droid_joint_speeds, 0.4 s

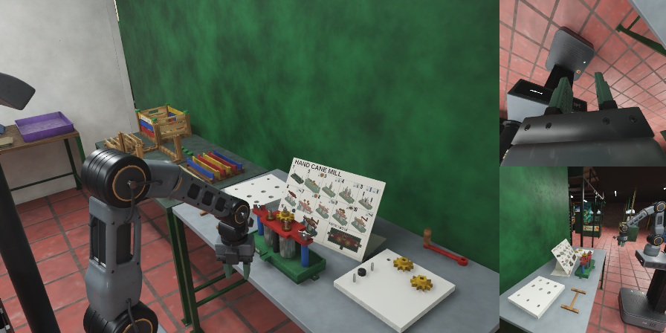R joints -8 5 128 0 48 -33, 391 45 243, 0 0 -100, 65 -76 0, 38. Torso joints 577. Base. Camera -90 -662 918, 56 72 -40, 77 -64 -7

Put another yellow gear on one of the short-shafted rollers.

[0.00, 0.00, 0.00, 0.00, 0.00, 0.00, 0.59, 0.000, 0.186, -0.001, -0.012]
